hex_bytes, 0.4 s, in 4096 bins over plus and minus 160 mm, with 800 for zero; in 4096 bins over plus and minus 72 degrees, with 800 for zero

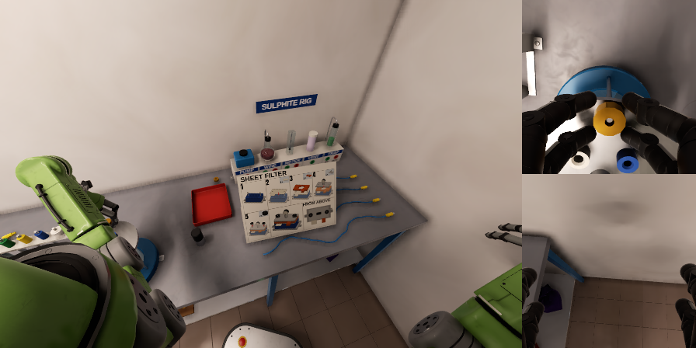R 680 462 173, 53 82 22, 39 0 -92, 126, tips 18 -74 147, 18 74 147, -18 74 147, -18 -74 147. L -548 572 333, 1 100 0, 92 -1 39, 22, tips 19 19 146, 18 -19 147, -18 -20 146, -18 20 146. Base. Camera 1582, 0 70 71, 100 0 0

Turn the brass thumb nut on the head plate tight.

8008008008008008000008008008008008008008008008008008008008008008008008007F8E3F8047C77FF8008437FD8008408008007BF801800800800
